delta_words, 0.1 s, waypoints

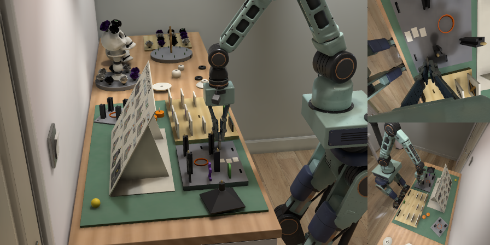R 89 842 1649, 0 100 1, -99 1 -10, 5. Base. Camera 918, -2 43 90, 100 4 0

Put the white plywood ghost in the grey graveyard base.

R right 0 tipleft 1 open 13 B500500500
